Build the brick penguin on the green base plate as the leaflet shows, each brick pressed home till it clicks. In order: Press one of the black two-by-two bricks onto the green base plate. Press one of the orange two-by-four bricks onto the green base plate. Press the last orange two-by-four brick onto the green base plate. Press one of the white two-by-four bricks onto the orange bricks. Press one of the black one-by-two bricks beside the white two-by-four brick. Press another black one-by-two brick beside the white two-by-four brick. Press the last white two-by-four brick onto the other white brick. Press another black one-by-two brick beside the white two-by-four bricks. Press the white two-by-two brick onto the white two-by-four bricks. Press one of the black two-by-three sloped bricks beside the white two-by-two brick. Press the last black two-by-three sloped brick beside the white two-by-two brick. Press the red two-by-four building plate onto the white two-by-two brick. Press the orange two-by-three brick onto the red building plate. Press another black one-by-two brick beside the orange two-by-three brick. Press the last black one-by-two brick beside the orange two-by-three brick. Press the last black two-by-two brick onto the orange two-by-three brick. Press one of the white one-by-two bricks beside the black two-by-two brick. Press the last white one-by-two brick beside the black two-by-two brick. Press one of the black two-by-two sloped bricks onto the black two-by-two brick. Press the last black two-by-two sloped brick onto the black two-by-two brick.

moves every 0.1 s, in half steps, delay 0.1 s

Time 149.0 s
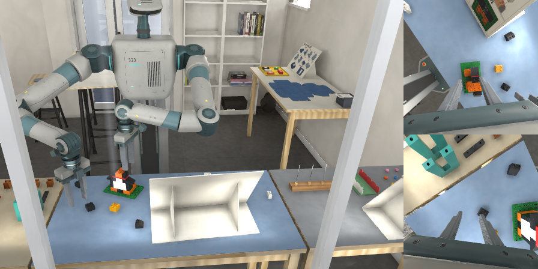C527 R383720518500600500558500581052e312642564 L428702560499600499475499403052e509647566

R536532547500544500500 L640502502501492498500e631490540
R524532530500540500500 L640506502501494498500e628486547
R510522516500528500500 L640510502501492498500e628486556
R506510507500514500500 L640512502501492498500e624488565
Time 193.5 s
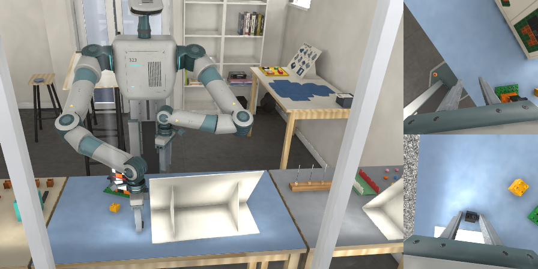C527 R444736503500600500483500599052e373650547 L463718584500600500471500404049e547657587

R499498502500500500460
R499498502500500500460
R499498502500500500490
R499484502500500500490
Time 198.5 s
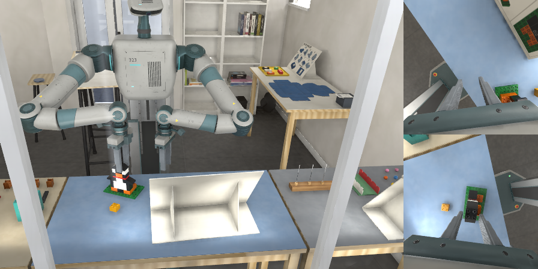C527 R419704557500600500531500595049e335642551 L463718584500600500471500404049e547657588

R502474501
R499452497
R487432475502500501500
R475426445
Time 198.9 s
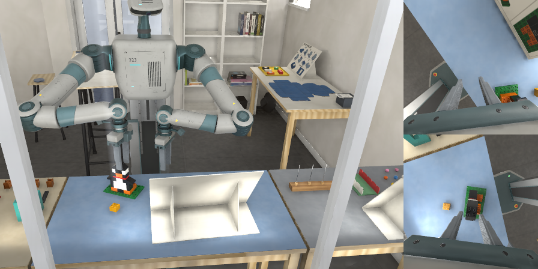C527 R419699556500600500531500595049e335640550 L463718584500600500471500404049e547657588

R463434413
R454448398500500500531
R453462395
R457470406
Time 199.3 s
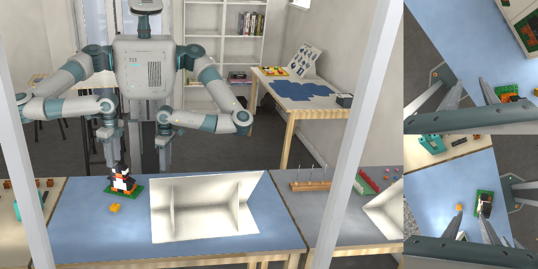C527 R412688541500600501531499595049e330631550 L463718584500600500471500404049e547657588

R468476424
R475482445
R486488467
hold
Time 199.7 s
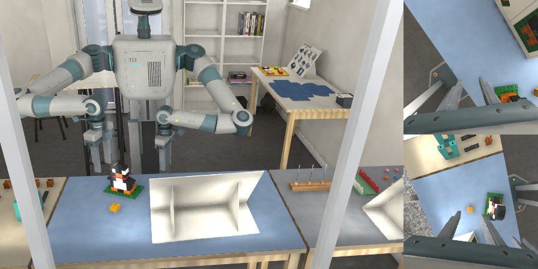C527 R406685528500600501531499595075e326627550 L463718584500600500471500404049e547657588

hold
hold
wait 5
R503498503
hold
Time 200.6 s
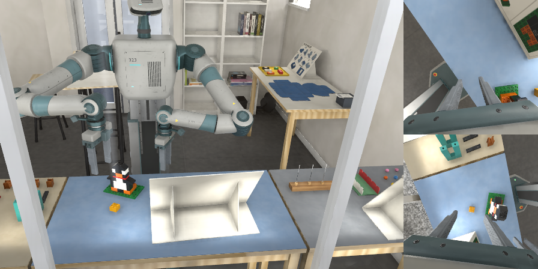C527 R406684527500600500531500595080e325626550 L463718584500600500471500404049e547657588

hold
hold
hold
hold
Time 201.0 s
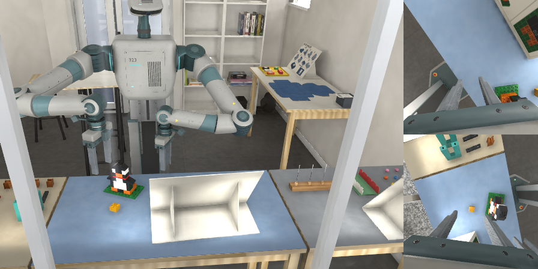C527 R406684527500600500531500595080e325626550 L463718584500600500471500404049e547657588

hold
hold
hold
hold
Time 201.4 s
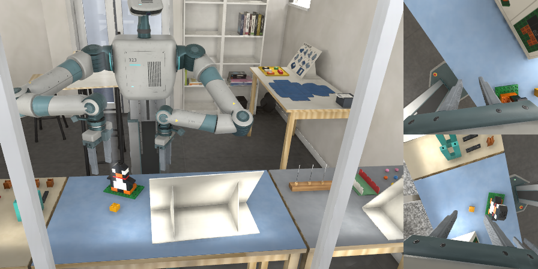C527 R406684527500600500531500595080e325626550 L463718584500600500471500404049e547657588

done
